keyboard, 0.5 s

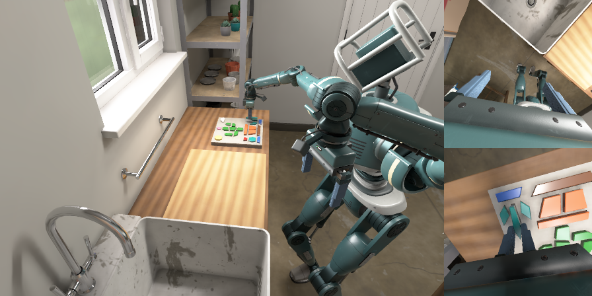R 153 819 1483, 1 100 0, -16 0 -99, 15. L 217 436 461, 0 100 0, -27 0 96, 110. Base. Camera 887, -2 58 81, 100 3 0

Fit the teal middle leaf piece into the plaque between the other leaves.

R> f1 x15
